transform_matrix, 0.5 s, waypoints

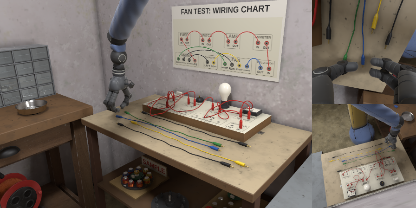R 794 18 48, 0 11 -99, -100 -5 0, 28, tips 0 -26 159, 15 25 160, -15 25 160. Base. Camera -93 -909 496, 75 58 -32, 60 -80 -4
matrix: 0.050 -0.999 -0.002 0.794 -0.993 -0.049 0.111 0.018 -0.111 -0.004 -0.994 0.048; gripper: 0.028; thumb: 0.000 -0.026 0.159; index: 0.015 0.025 0.160; middle: -0.015 0.025 0.160
base: 0.000 0.000 0.000

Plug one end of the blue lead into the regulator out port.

matrix: 0.086 -0.996 -0.007 0.796 -0.990 -0.086 0.112 0.020 -0.112 -0.003 -0.994 0.018; gripper: 0.018; thumb: 0.000 -0.021 0.159; index: 0.015 0.018 0.160; middle: -0.015 0.018 0.160
